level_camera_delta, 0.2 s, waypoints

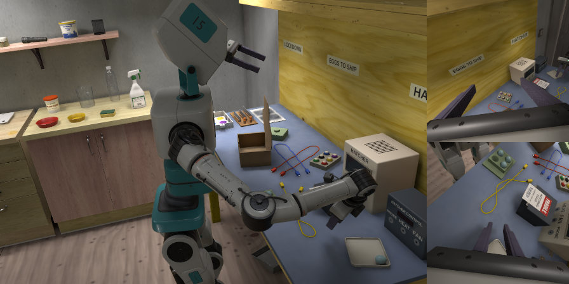R 331 784 964, -11 87 47, 76 -23 60, 32. L 165 374 1541, 88 42 -23, -31 12 -94, 128. Base. Camera 859, -4 43 90, 100 9 0

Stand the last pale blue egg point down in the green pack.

R518503479488487492500 L500500500 B500500500
